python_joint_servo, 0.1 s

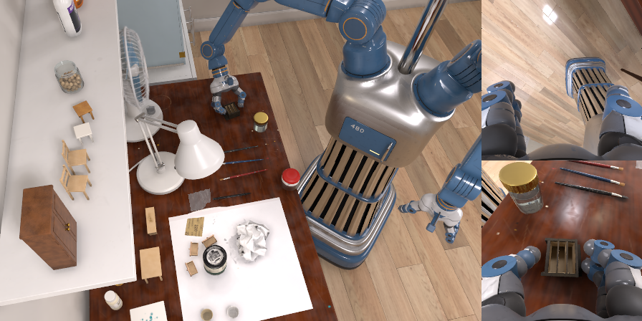R joints 89 66 25 75 5 58 -52, 253 -504 37, 37 63 -68, 86 -51 0, 56, tips 0 -40 116, 15 38 117, -16 40 117. L joints -5 34 -23 119 -16 25 90, 405 271 211, 0 0 -100, 0 -100 0, 115, tips 0 72 116, 15 -71 117, -15 -71 117. Torso joints 264. Camera 1139 86 1292, -47 -28 -84, -55 83 3
right.servo_j([1.560, 1.155, 0.437, 1.302, 0.080, 1.005, -0.908])
right.gripper.move(0.056)
right.move_thumb(0.000, -0.040, 0.116)
right.move_index(0.015, 0.038, 0.117)
right.move_middle(-0.016, 0.040, 0.117)
left.servo_j([-0.085, 0.588, -0.407, 2.077, -0.277, 0.442, 1.567])
left.gripper.move(0.115)
left.move_thumb(0.000, 0.072, 0.116)
left.move_index(0.015, -0.071, 0.117)
left.move_middle(-0.015, -0.071, 0.117)
torso.move(0.264)

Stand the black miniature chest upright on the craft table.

right.servo_j([1.566, 1.119, 0.443, 1.336, 0.086, 1.005, -0.902])
right.gripper.move(0.061)
right.move_thumb(0.000, -0.043, 0.116)
right.move_index(0.015, 0.042, 0.117)
right.move_middle(-0.016, 0.042, 0.117)
